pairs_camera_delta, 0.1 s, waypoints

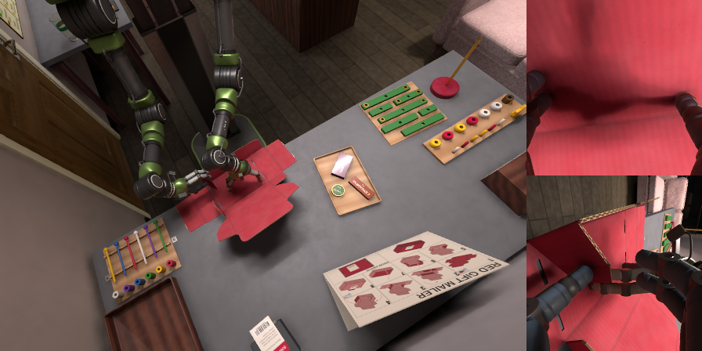R -234 18 1066, 79 -28 55, 27 -64 -72, 39, tips 0 -29 146, 12 27 146, -12 27 146. L -77 37 1115, 14 51 85, 95 -30 2, 118, tips 0 67 145, 12 -69 145, -12 -66 147. Base. Camera 1813, -11 -41 -91

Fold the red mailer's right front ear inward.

R: position x=+21 y=-15 z=+15 rotation rx=+0.1 ry=+0.2 rz=+0.0 grip=-1 thumb thumb_x=+0 thumb_y=+1 thumb_z=+0 index index_x=+0 index_y=+0 index_z=+0 middle middle_x=+0 middle_y=+0 middle_z=+0 | L: position x=+1 y=+1 z=+8 rotation rx=+0.0 ry=+0.7 rz=-0.2 grip=-3 thumb thumb_x=+0 thumb_y=+0 thumb_z=+0 index index_x=+0 index_y=+3 index_z=+1 middle middle_x=+0 middle_y=+2 middle_z=+1 | base forward=+0 left=+0 turn_left=+0.0
